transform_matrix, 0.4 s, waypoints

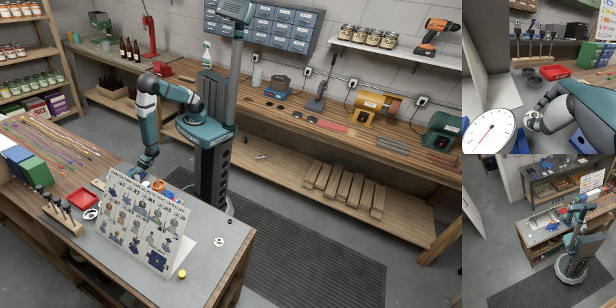R 532 92 34, 30 50 -81, 86 -51 0, 8, tips 15 29 125, 16 61 126, 7 44 69. Base. Camera 857 1003 1008, -60 -52 -61, -70 70 9
matrix: 0.416 0.859 0.300 0.532 0.699 -0.513 0.498 0.092 0.582 0.003 -0.814 0.034; gripper: 0.008; thumb: 0.015 0.029 0.125; index: 0.016 0.061 0.126; middle: 0.007 0.044 0.069
base: 0.000 0.000 0.000

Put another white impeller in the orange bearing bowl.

matrix: 0.414 0.859 0.300 0.532 0.700 -0.512 0.498 0.092 0.582 0.004 -0.813 0.096; gripper: 0.000; thumb: 0.016 0.038 0.123; index: 0.017 0.052 0.123; middle: 0.007 0.044 0.065
